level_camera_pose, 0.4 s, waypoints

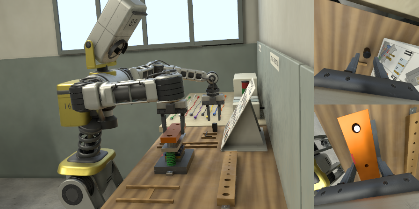R 41 352 1484, 0 100 1, 97 0 -22, 58. L 264 414 1974, 0 100 0, 98 0 -21, 41. Base. Camera 485, -1 16 99, 100 7 0
R510588621500600501597500478058 L566603744500600500598500479041 B500500500

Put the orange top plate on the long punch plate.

R510593621500600501597500478048
